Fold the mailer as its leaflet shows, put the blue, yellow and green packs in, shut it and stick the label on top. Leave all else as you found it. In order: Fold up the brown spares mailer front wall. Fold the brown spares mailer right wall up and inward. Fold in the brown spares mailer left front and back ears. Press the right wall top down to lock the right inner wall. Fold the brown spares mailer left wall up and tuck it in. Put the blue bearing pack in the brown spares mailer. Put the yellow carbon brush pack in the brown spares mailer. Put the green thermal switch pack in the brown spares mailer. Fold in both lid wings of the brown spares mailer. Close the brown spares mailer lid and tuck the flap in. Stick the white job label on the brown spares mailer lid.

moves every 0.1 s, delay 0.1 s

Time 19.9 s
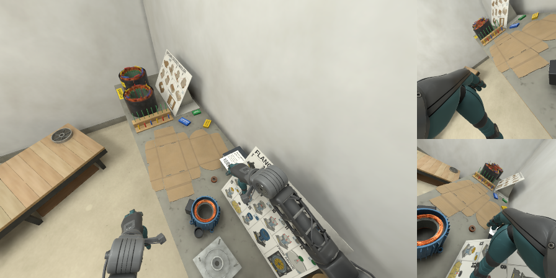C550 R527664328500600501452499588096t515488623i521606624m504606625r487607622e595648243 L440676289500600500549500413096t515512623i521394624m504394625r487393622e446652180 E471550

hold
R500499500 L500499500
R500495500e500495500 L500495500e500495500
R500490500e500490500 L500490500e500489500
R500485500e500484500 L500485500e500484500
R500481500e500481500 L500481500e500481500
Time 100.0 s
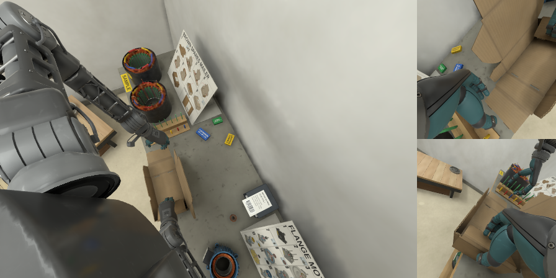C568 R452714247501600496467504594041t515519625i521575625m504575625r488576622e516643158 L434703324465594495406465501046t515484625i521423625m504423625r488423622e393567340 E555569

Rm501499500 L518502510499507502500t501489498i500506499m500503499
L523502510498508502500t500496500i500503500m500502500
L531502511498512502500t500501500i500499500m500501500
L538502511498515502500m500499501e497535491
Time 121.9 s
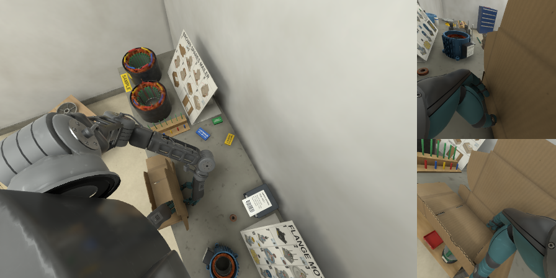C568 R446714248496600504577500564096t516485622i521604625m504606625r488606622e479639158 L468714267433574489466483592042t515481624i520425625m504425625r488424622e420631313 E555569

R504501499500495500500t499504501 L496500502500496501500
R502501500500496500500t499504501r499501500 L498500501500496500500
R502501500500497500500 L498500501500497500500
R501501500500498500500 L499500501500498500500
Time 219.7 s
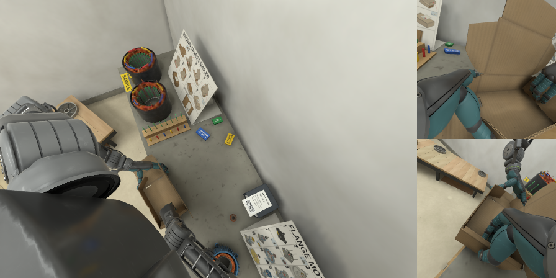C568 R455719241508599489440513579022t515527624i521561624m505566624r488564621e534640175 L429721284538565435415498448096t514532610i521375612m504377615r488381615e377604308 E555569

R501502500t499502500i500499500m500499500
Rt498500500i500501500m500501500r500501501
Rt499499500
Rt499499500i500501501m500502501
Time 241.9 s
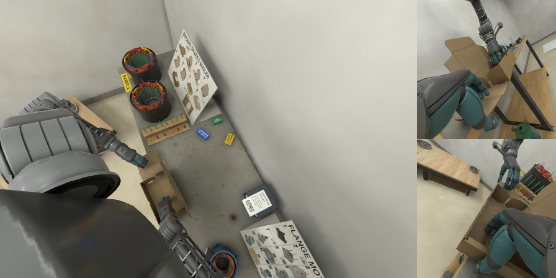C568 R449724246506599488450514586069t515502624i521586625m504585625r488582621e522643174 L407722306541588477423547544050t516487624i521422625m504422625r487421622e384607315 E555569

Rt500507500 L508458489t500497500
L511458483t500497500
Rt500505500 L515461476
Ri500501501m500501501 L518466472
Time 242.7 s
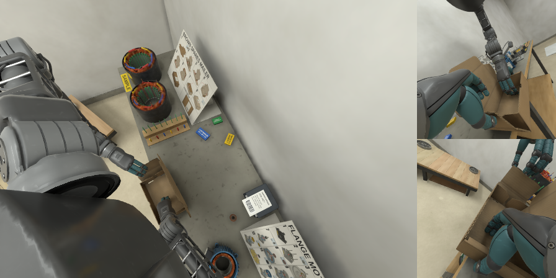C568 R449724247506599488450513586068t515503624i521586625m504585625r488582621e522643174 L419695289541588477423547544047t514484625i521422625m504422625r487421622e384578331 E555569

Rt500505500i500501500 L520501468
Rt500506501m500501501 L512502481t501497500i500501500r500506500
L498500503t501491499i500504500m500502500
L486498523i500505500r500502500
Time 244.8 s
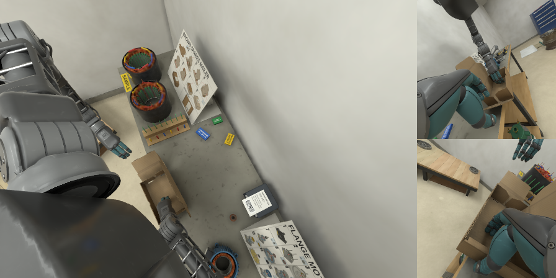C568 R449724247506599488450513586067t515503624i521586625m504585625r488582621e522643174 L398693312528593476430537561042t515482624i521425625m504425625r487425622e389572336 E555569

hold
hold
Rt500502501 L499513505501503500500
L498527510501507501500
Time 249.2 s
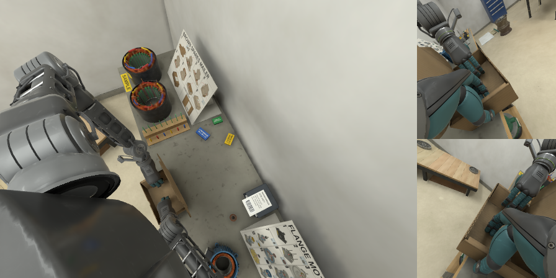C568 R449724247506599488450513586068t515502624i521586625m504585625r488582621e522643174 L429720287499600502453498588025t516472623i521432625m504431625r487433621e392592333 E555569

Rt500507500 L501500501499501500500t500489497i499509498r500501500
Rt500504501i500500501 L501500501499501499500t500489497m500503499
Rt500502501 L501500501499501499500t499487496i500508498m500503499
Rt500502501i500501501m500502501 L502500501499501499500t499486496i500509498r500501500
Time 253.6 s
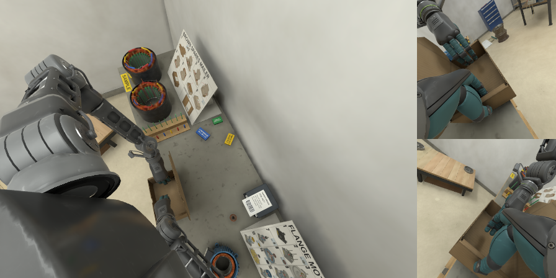C568 R451705246507599487455515588068t515504624i521587625m504587626r488588621e527642172 L439720288502600497461503592004t513463623i520444624m504443623r488443621e395595334 E555569

R502497502505508502500t500504500 L510500500500501500500
R507491505514523505500t500504500 L531500499500503500500
R510488505520533508500 L546500498499505500500
R509490505519532507500t501508501 L546499497499505500500t504471487i500509496m500503499r501505498
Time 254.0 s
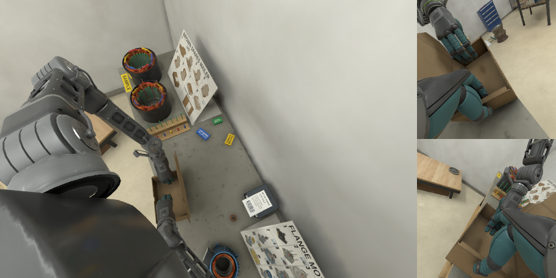C568 R453702248501600498474502596071t515501624i521587625m504587626r488588621e525642165 L447720289502600497464503593005t512465623i520447623m504444623r487442621e397597334 E555569

R504494511517527506500t501510501e473500470 L537499497500504501500t506469486i500506497m500502499
R498498521517525505500t501513501e468501487 L533499496500503501500t508469486i500504498
R493503531517524504500t501517501e460503502 L527499495500502500500t510469486i500502499
R486509543518522503500t502521501e453505521 L515499492t512467486i500499501m500501500r500508496
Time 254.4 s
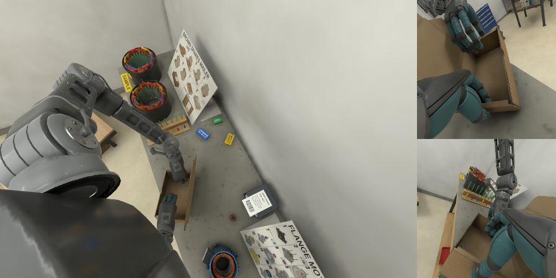C568 R453700253496598522512479597079t514493623i521587625m504587626r488588621e514642151 L462720290501600497470503595006t506469624i520452621m504444623r488439622e404603334 E555569

R483512551518520502500t502527501e453505536 Lt513465486i500504498m500502499r500505498
R487510552517518501500t501534501e459502543 Lt516463486
R495505545514514499500t497542500 Lr499505498
R504500532t494546500 Lt523464489r499505498
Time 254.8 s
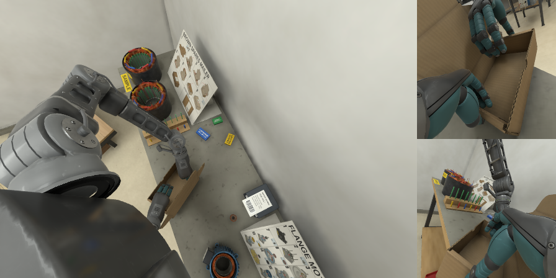C568 R444706266499592539537464586090t524482621i521587625m504587626r488588621e496644160 L467719292502600497471504596004t492470620i520455619m504446622r489435622e407605335 E555569

R511496523506504498500t490547499
Rt488549499 L485504481r499505498
Rt487550499
Rt486551498 Lr498505498
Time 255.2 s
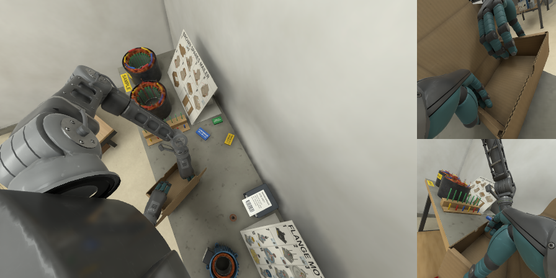C568 R442707269500591541540462583089t525483621i521587625m504587626r488588621e491643164 L468719292500600495472504596001t488468617i520456619m504447621r490434622e408606335 E555569

Rt485552498 Lr498504499
R516496518t484553498
hold
Rt484554497
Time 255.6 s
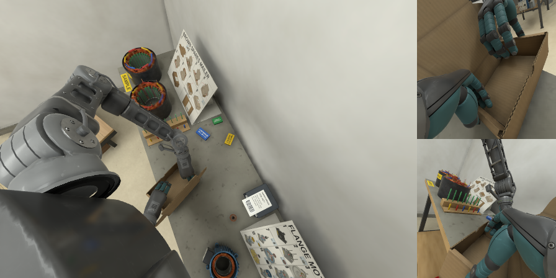C568 R442707269500591541540462583089t521483621i521587625m504587626r488588621e491643164 L468719292500600496472504596001t488468617i520456619m504447621r489433622e408606335 E555569

Rt484556496
Rt484557496
Rt485558495
hold
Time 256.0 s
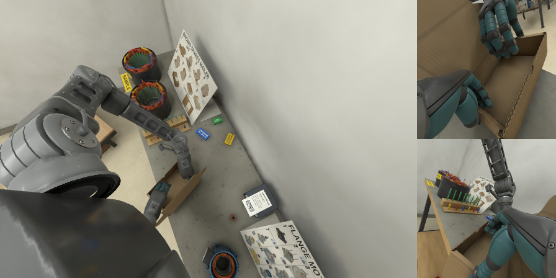C568 R442707269500591541541462583089t517483621i521587625m504587626r488588621e491643164 L468719292501600496472504596001t488468617i520456619m504447621r489433621e408606335 E555569

Rt487559495
hold
hold
hold
Rt489559495
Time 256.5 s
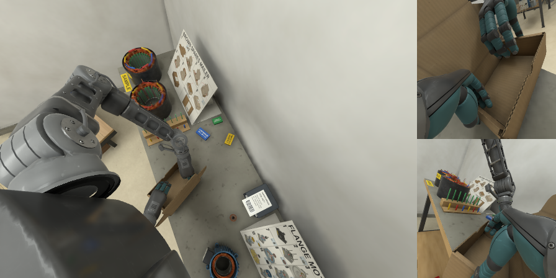C568 R442707268500591541541463583089t514483621i521587625m504587626r488588621e491643164 L468719292501600496471504596001t488468617i520456619m504447621r489433621e408606335 E555569

Rt488559495
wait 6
Rt490558495
Rt491558495
hold
hold
Rt491558495
hold
Rt492558495
hold
hold
hold
Rt493558495
hold
hold
Rt493558496
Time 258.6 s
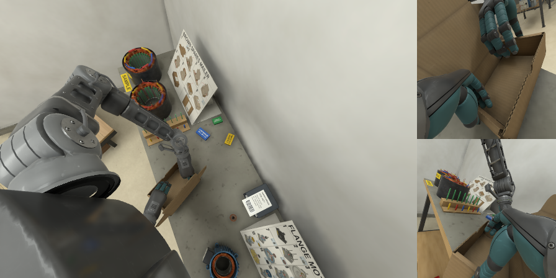C568 R442707268500591541542463583089t513483621i521587625m504587626r488588621e490643164 L468719292501600496471504596001t488468617i520456619m504447621r489433621e408606335 E555569

hold
hold
hold
hold
hold
hold
hold
hold
hold
hold
Rt491558495
hold
hold
hold
hold
hold
hold
Rt490558495
hold
hold
hold
hold
hold
hold
hold
hold
hold
hold
hold
hold
hold
hold
hold
hold
hold
hold
hold
hold
hold
hold
hold
hold
hold
hold
Rt489559495
hold
hold
hold
hold
hold
hold
Rt490558495
hold
hold
hold
hold
Rt491558495
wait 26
Rt492558495
hold
hold
hold
hold
hold
hold
hold
hold
hold
hold
hold
hold
hold
hold
hold
hold
hold
Rt492558496
hold
hold
hold
hold
hold
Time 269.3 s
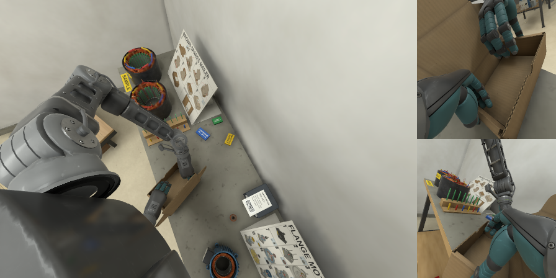C568 R442707269500591541541463583089t514483621i521587625m504587626r488588621e491643164 L468719292501600496471504596001t488468617i520456619m504447621r489433621e408606335 E555569

hold
hold
hold
hold
hold
Rt491558495
hold
hold
hold
hold
hold
hold
hold
Rt490558495
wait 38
Rt490559495
hold
hold
hold
hold
hold
hold
Rt489559495
hold
hold
hold
hold
hold
Rt490558495
hold
hold
hold
Rt491558495
hold
hold
hold
hold
hold
hold
hold
hold
R513498514504502496500
R509500509502504495500
R506501506501505495500
R505502505501506495500
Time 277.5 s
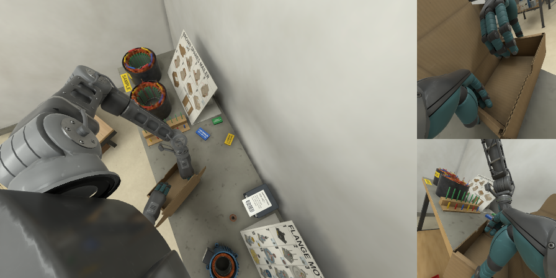C568 R441707267501592540543464582086t512486622i521587625m504587626r488588621e489643164 L468719292501600496471505596001t488467618i520456619m504447621r489433621e408606335 E555569

R505502504501506496500t494552494
R503502503501505496500t496548493
R502502501500505496500t499544494
R501502501500505496500t502542494
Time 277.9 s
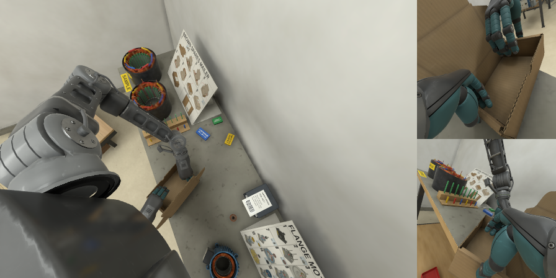C568 R438709263506593536549466580074t506499623i521587625m504587626r488588621e483641165 L467719291501600496471504596000t489466618i520456619m504447621r489433622e408605335 E555569

R503500505t504539494
R505499508t505537494 Lr499505498
Rt506535495
Rt507533496
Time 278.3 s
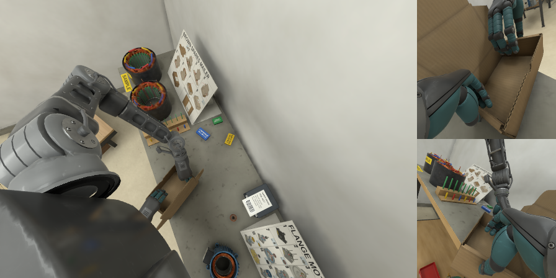C568 R437711261510594533552467579067t505505623i521587625m504587626r488588621e480640165 L466720290501600497471504596000t491465618i520456619m504447621r489431622e407605335 E555569

R507497510t508532496 Lr498504499
Rt508532496
R507497509t507531497 Lr498504499
R506498504t506531497e500501498
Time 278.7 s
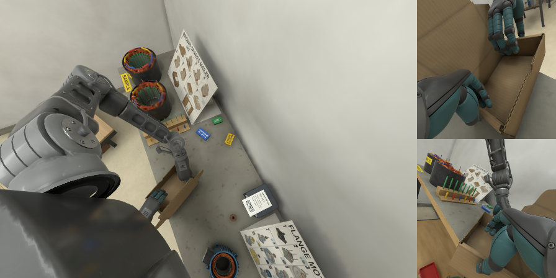C568 R437711261510594534552466579068t511505624i521587625m504587626r488588621e480640165 L466720290501600497471504596000t491464618i520456619m504446622r490430622e407605335 E555569

R506498497t505530497e499499490 L492502490500498500500t526472492r498504499
R507499491501497499500e505500484 L492502490
R511499489501494498500t504528497 Lr498504499
R517500490500490498500t504525498 Lm500502499
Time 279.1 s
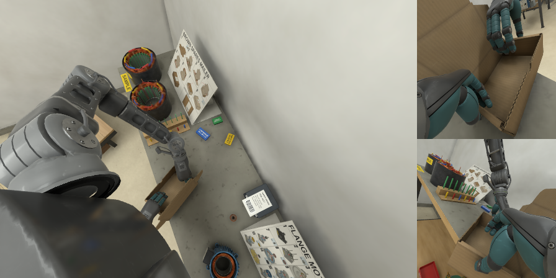C568 R437711257509594534550466580065t514507624i521587625m504587626r488588621e480640160 L465720289501600496471504596000t492462618i520456619m504445622r490428622e407605334 E555569

R522499491500487499500
R525499493500485499500t502521498 Lt523475492m500503499
R526500494500485498500t500519498 Lt522475492
R526500496499486498500 Lt521475491m500504498
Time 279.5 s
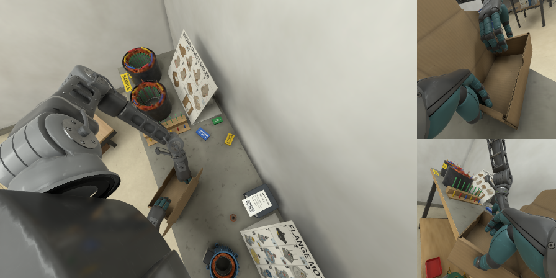C568 R443711251504594533536467588061t518511625i521587625m504587626r488588621e491641151 L465720289501600497470503595000t494462619i520456619m504444622r489429621e407605334 E555569

R527500497499486498500t498518498 Lt519475491
R528499498500485498500t498518498 Lm500505498
R529500500500485498500t497517499 Lt517474491
R529500501500485498500t496517499 Lt516474491r500503500
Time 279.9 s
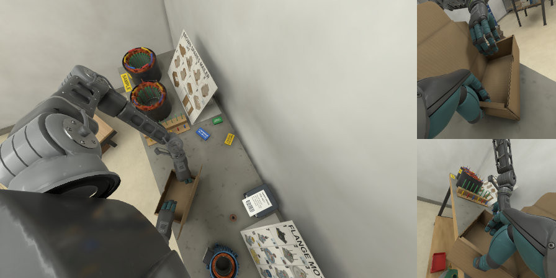C568 R452711247499595531516470594063t518509625i521587625m504587626r488588621e505641144 L465720289501600498469503595000t497462620i520455620m504444623r488431621e406605334 E555569

R529499503500485498500t496517499 Lt515474491m500504498
R529499504500485498500e542496505 Lt514474490i500504498r500502500
R528499506500485498500t496518498e543495510 Lt513474490r500503500
R528499507501485498500t495518498e543493513 Lm500503498
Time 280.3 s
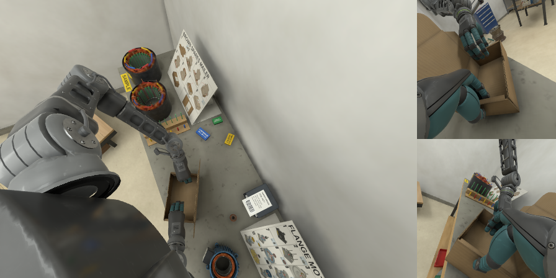C568 R462711245494596528495472596066t517506625i521587625m504587626r488588621e520639142 L465720289502600498469503595000t498463621i521452621m504445623r488434621e406605334 E555569

R527499508501485498500 Lt511473489i499506497
R526499509500485498500 Lm501502499r500502500
R524499511500486498500t496521499 Lt509472489m501501500r500502500
R522498512501487498500 Lr500503500
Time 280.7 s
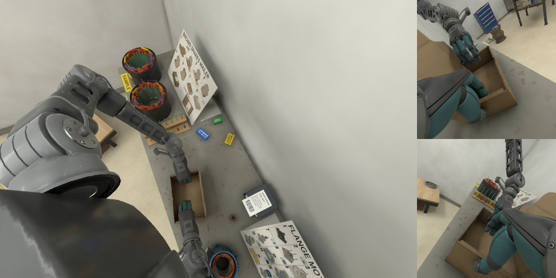C568 R472712245491596525475474593067t516505624i521587625m504587626r488588621e537636147 L464720289502600498468503595003t499465621i521449622m504446622r488437621e406604334 E555569

R518498511501489499500t496521499 Lt508471488i499509495m500499500
R512498508501493499500 Lt507470488i499510495m500499500r500502499
Rt496522499 Lt508470488i499509496m500502499r500502499
R500499505 Lt507470488
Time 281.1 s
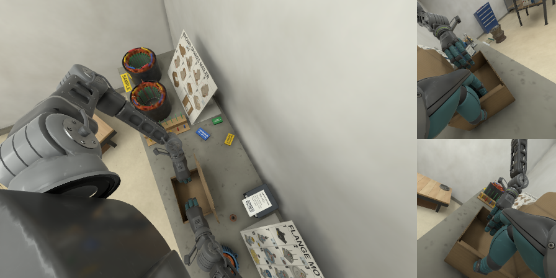C568 R479711247490597523462475589068t515504624i521587625m504587626r488588621e549631154 L464720289501600498468503595005t500467622i521447622m505445622r488440620e406604334 E555569

Rt496522499
R500499505 Lt505471489m500500501
R502498500t497523498 Lt505473490i500509496m500499501
R505497494501499500500 Lt505474491i500508497r500500501
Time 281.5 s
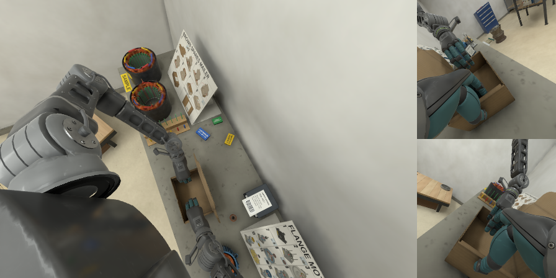C568 R479712246490597523462475589067t514505624i521587625m504587626r488588621e549631154 L464720289501600498468503595005t499467622i521447622m505446623r488441620e406604334 E555569

R507490488498499497500t497521498 L499503493501502501500t506475491i500507497m500500499
R507481486495498494500t498516499 L499506494504502502500t505476491i499506497
R506474487493496491500t499509499 L500508496506501503500t505477492i499507497m500499500r500501500
R505474489493495490500t500502500 L501509498507501503500t505479493i499509497
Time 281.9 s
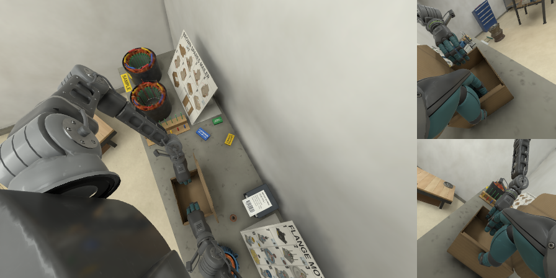C568 R482706241495598518459481589049t512523624i521587625m504587626r488588621e553628153 L464720288500600501468499595005t500464621i521445623m505444622r488441621e406605334 E555569

R502483493495497493500t502490501 L500510500507501503500t506482494i499511496m500502500
R500493496t503484501 L500511500507501502500i499513495
R500499498t502485501 L500511500507501503500
Rt501490500e503498505 L500511501507501503500
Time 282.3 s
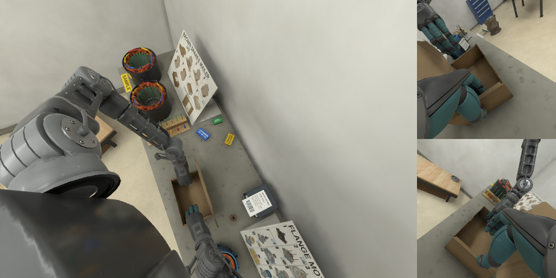C568 R483700239502599513455489589059t514513624i521587625m504587626r488588621e559624156 L464722288497599510468489594005t501463621i521444624m505442624r488442621e408606334 E555569

L500512502507501503500t516480494i499509497r500501500
L500511503507501502500
L499509503
Lt506481493i499510496r500501500
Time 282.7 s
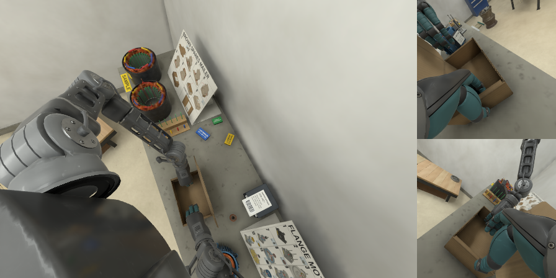C568 R483700239502599513455489589065t515507624i521587625m504587626r488588621e560624157 L465724288494598519469481593005t509463622i521443624m505442624r488442621e409609333 E555569

hold
Lt503481492
L497505502501500501500
hold
L500500500500500500500t502481493r500502499
hold
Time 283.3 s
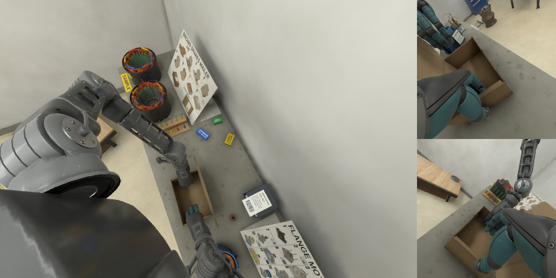C568 R483700239502599513455489589066t515507624i521587625m504587626r488588621e560624157 L465724288494598519469480593005t508462622i521443624m505442624r488442621e409609333 E555569

Lt501481493
Lt501480492i500512496m500505498
hold
L500500500500500500500t500480491
hold
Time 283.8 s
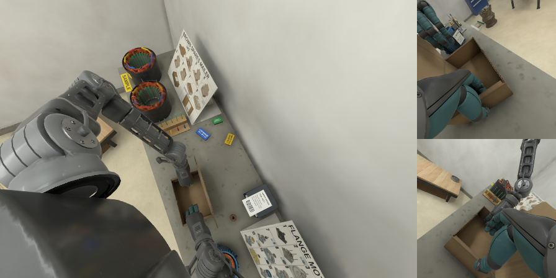C568 R483700239502599513455489589066t515507624i521587625m504587626r488588621e560624157 L465724288494598519469481593005t507463622i522443624m505442624r488442621e409609333 E555569

hold
hold
R505494495497496496500t500505500i500495500m500495500r500495500 Lt500483494i499508497m500503499r500502500
R511487491495493491500t500502500i500499500m500498500r500493500 Lt500494498i499503499m500501500r500501500
